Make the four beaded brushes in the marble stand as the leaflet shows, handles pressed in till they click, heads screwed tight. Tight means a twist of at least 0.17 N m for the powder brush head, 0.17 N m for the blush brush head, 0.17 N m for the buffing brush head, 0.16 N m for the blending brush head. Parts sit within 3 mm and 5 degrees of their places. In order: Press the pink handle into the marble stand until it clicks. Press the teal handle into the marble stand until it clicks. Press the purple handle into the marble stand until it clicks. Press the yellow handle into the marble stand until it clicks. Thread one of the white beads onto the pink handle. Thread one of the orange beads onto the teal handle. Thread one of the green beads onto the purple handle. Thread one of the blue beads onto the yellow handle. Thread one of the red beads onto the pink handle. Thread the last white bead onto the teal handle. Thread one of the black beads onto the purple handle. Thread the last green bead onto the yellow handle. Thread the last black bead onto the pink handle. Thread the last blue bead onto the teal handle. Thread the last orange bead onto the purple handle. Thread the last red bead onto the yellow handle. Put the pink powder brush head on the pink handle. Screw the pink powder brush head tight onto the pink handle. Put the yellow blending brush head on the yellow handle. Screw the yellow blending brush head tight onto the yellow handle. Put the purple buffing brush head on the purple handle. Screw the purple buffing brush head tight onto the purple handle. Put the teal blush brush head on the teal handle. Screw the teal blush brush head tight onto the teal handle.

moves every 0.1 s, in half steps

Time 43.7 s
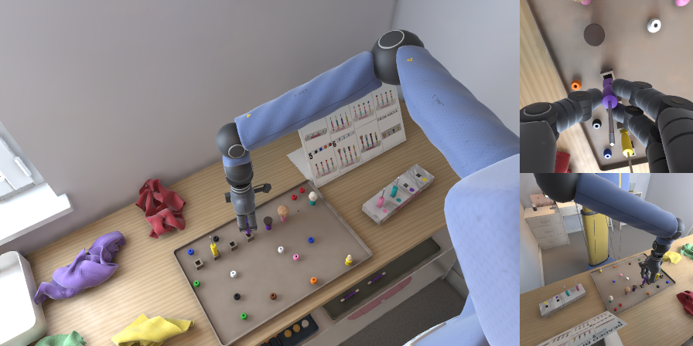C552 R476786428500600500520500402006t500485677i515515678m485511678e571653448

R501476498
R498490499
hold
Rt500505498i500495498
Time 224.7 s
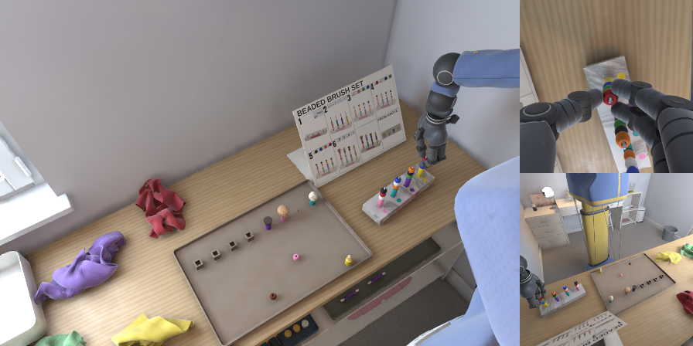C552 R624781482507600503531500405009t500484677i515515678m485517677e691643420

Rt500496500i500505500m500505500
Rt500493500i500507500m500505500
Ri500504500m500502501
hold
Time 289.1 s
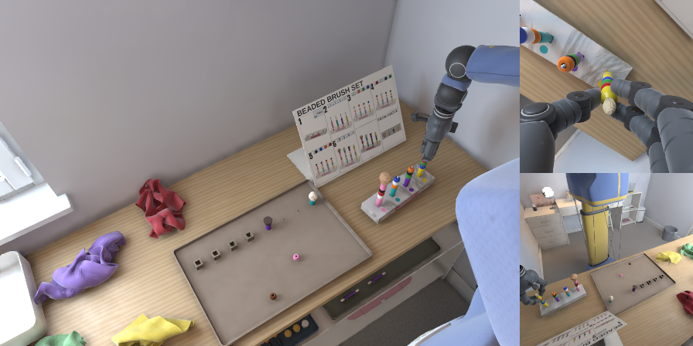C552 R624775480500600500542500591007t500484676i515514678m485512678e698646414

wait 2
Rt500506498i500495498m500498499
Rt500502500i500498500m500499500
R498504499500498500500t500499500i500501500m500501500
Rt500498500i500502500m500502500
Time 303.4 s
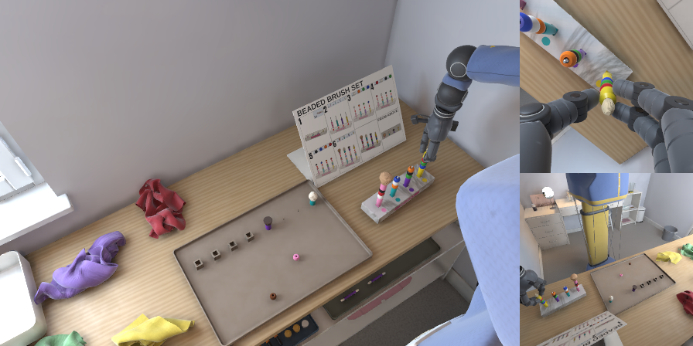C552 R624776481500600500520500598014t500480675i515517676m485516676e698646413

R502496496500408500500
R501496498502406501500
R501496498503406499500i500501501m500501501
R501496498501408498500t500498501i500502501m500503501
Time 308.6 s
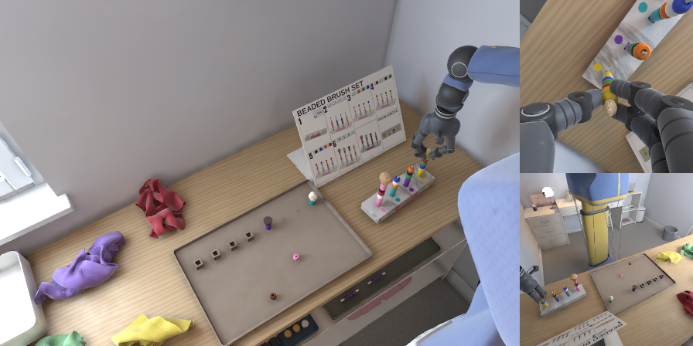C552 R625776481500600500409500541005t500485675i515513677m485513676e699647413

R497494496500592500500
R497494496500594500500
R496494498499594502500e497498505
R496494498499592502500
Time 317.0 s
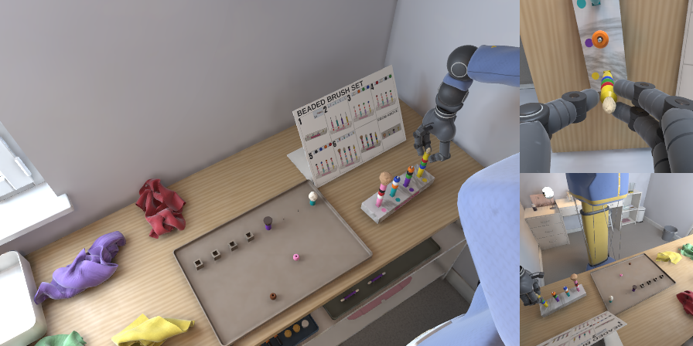C552 R625776480500600500451500587015t500480675i515517677m485518677e699647413

R501498498500406500500t500500501i500501500m500502500
R501496498503408499500t500499501i500502501m500501501
R500496500503408499500i500502501m500501501
R501496498500408500500t500498501i500502501m500502501
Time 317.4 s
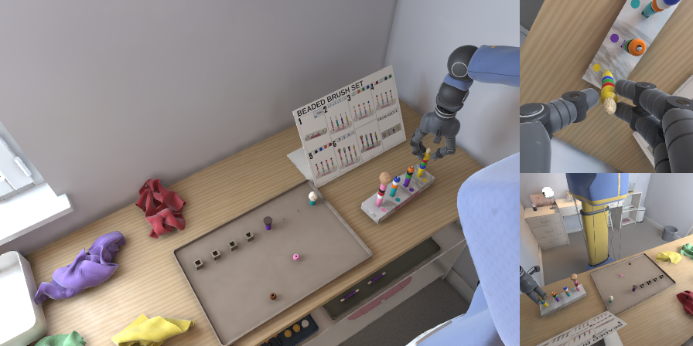C552 R625776481500600500406499534018t500479676i515519678m485520678e699647413

R499496497500406500500i500502501
R498496499503408499500m500501500
R498496499503408499500
R498496499501408498500i500501500
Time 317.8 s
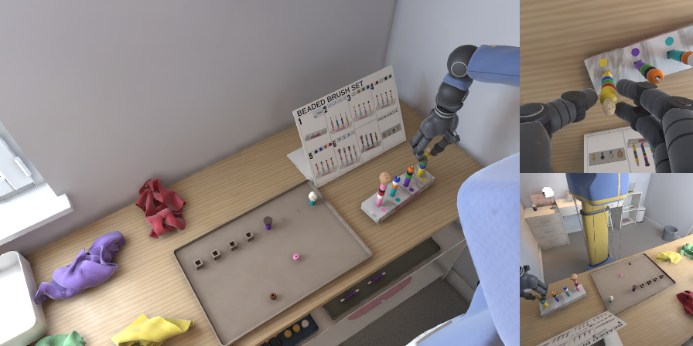C552 R625776481500600500406500465020t500478677i515521678m485521678e699647413

R499496497500408500500
R499496497500408500500
R501496498503406499500
R498496499503406499500
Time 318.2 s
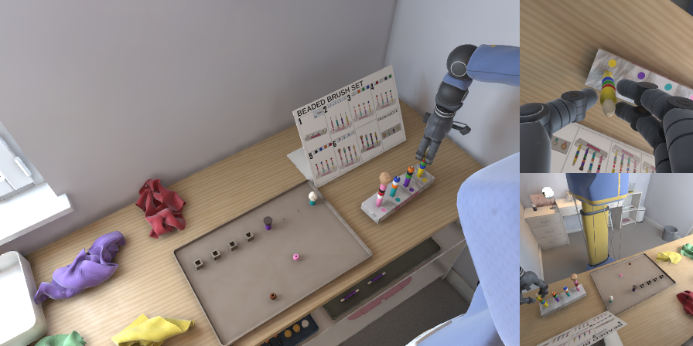C552 R625776481500600500452500412021t500478677i515521678m485521678e698647413

R496496498500408500500e494500508
R497498496500408500500
R496496498502400501500
R499496497503404499500
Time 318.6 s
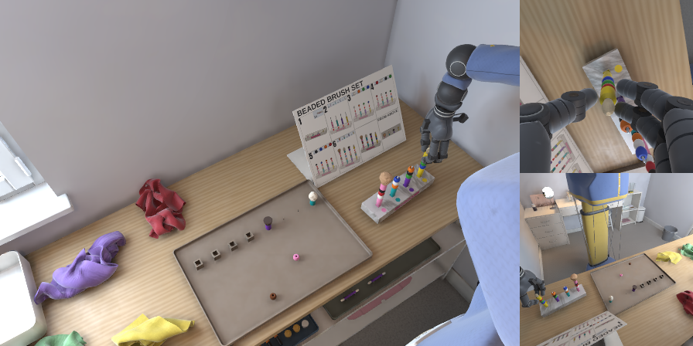C552 R624776482499600500520500402021t500478677i515521678m485521678e698647413

R500496496503408499500
R498496495500408500500
R497496496500408500500t500503500i500496500m500497500
R497498496503408499500t500505500i500495500m500495500
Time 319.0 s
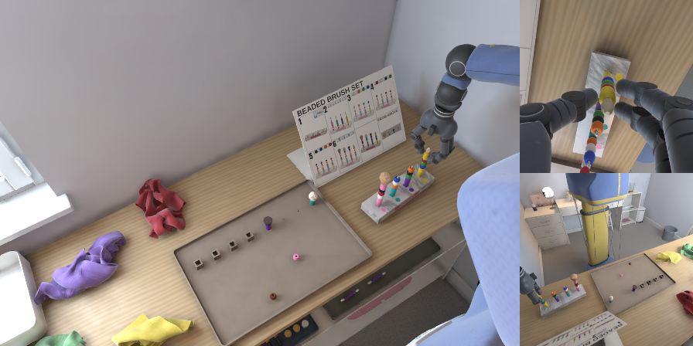C552 R624776481500600500573500431020t500478677i515521678m485520678e698647413

R500498496503408499500t500505500i500495500m500495500
R500496496500432500500t500505500i500495500m500495500
R500496496500472500500t500504498i500497499m500498499
R500496496500494500500t500513494i500491496m500491496
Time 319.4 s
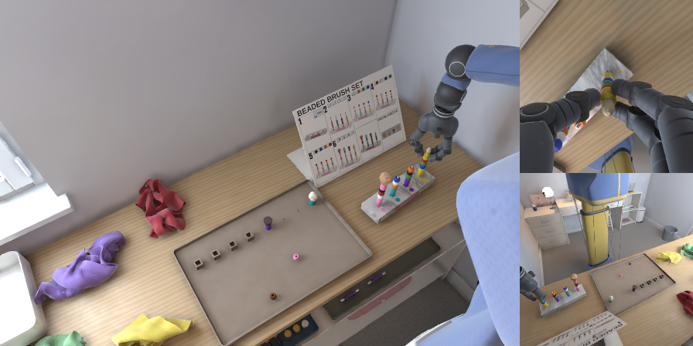C552 R624776481500600500596500473010t500482677i515514678m485515678e698647413

Rt500522488i500484492m500484492
Rt500525487i500484492m500482492
Rt500527486i500484492m500481491
Rt500527486i500484493m500480491
R502494496500526500500t500528486i500483493m500479491
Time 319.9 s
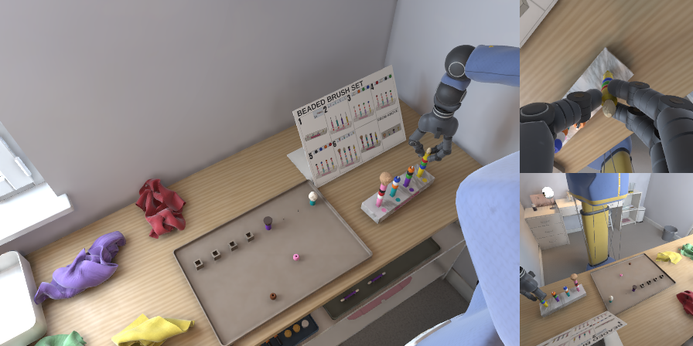C552 R624776481500600500596500473005t500485675i515511676m485514677e698647413

R502494496500564500500
R502494496500588500500
R502494496500594500500
R502494496500594500500t500526487i500484493m500480491
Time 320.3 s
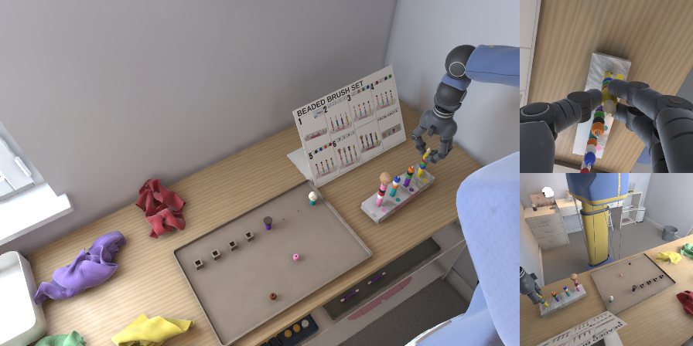C552 R624776481500600500567500426005t500485676i515510676m485514677e698647413

R502494496499596502500
R502494496499596502500t500524487i500486493m500481491
R502494496500596500500
R502494496498594499500
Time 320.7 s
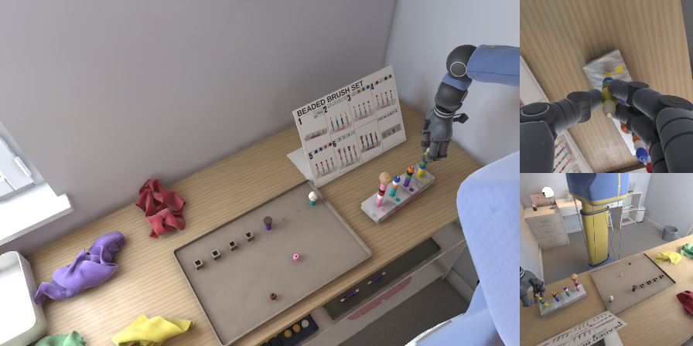C552 R624776482499600500511500401005t500485676i515510676m485514677e698647413

R501494494497596501500t500526486i500484493m500479491
R500494496500594500500t500527485i500484492m500479490
R500492496500592500500
R500492496500594500500m500478490e498498504
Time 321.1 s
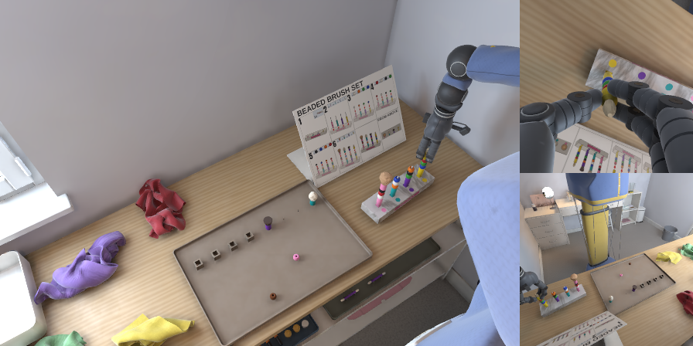C552 R625776481500600500436500423005t500485675i515510676m485514677e698648413

R500494496500594500500e498494504
R500492496499594502500
R500492496499592502500
R500492496500592500500
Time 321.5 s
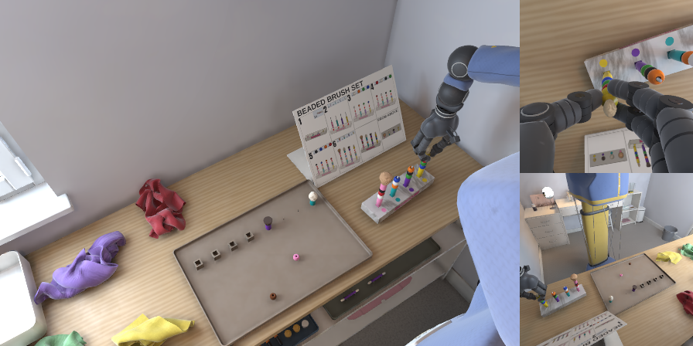C552 R625776481499600500402499483005t500485675i515510676m485514677e699646413

R499492497500592500500
R497492496500594500500
R499492497499594502500
R499492497499594502500
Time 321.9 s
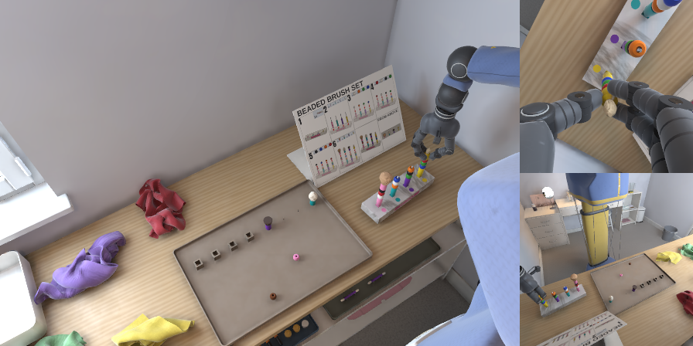C552 R625776481499600500414499550004t500485675i515510676m485514677e699646413

R499492497498594499500
R499492497498594499500
R498492499500594500500
R500492500500594500500
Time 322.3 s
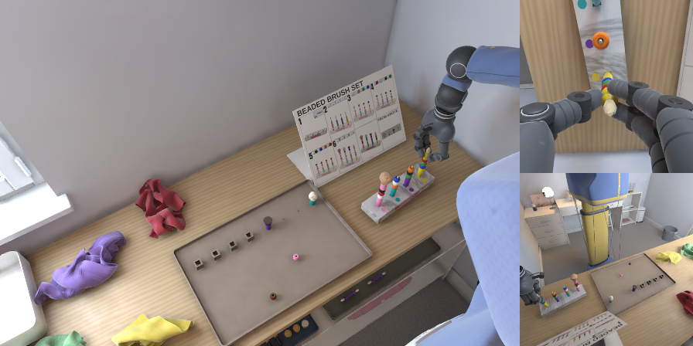C552 R624776480500600500467500594004t500485675i515510676m485514677e698647413

R501492498499594502500
R501492498499594502500
R501492498500588500500t500521490i500488495m500483493
R503492499500556500500t500507497i500496498m500494498
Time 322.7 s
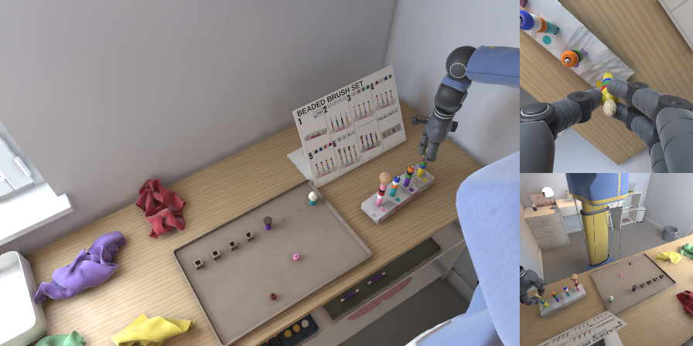C552 R624776480499600500533500594004t500485675i515509676m485514677e698647413

Rt500499500i500501500m500501500
Rt500498500i500504500m500501500
Rt500497499i500505500m500502499
Rt500497499i500506500m500502499
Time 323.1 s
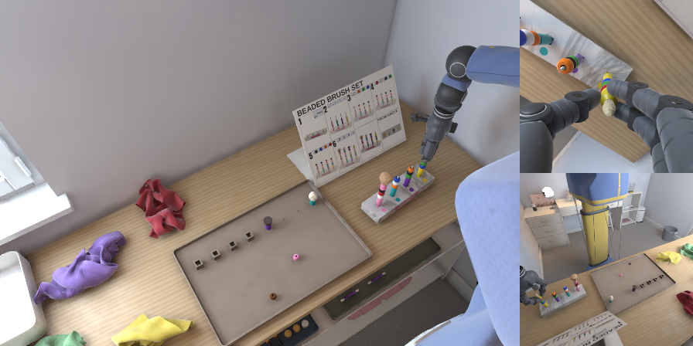C552 R624776481499600500542500591009t500482676i515510675m485517677e698647413

R504494495501492498500t500498500i500506501m500502500
R504496495501458498500
R502496496500424500500i500502500
R502496496500410500500t500501500
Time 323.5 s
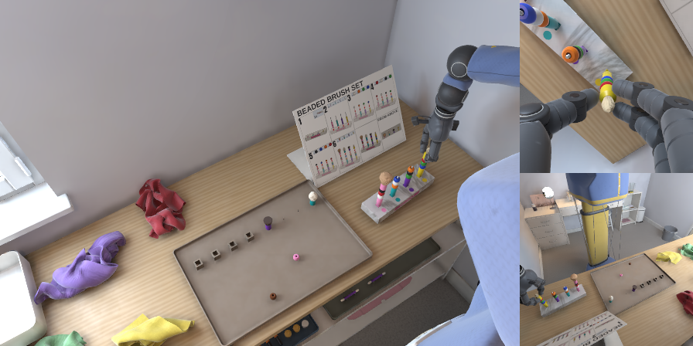C552 R625776481499600500513500599015t500480676i515516676m485519677e699647413

R502496496501406498500
R502496496501426498500t500503501i500504502m500497501
R502498496500464500500i500504502
Rt500503501m500496500
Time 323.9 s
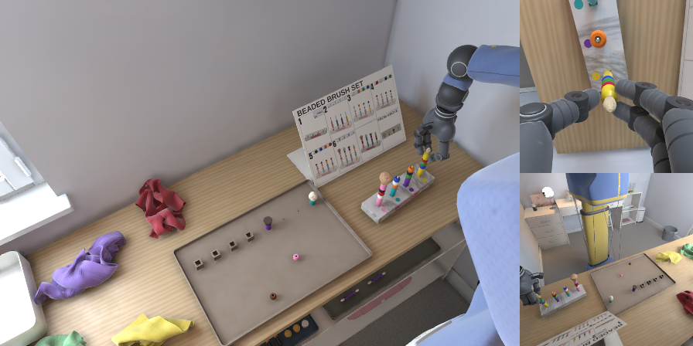C552 R625776480500600500463500593014t500482676i515520678m485517678e699647413

Rt500504500m500495500
Rt500505500m500495500
Rt500499500m500495500
Rt500499500m500494500
